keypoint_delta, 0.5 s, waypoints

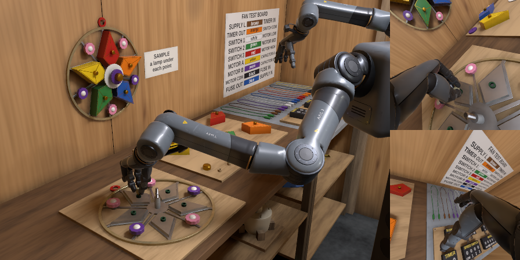R 383 302 1569, 0 100 0, -30 0 95, 96, tips 17 -13 122, 29 106 123, 6 107 125, -18 107 121. L -159 535 928, -6 100 6, 62 8 -78, 4, tips 17 -35 123, 24 -55 125, 6 -57 125, -14 -43 56. Base. Camera 586, 0 36 93, 100 0 0

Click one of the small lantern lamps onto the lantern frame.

R500500500 L500506502497499501502500494t501493498i500505498m500504498r500500500
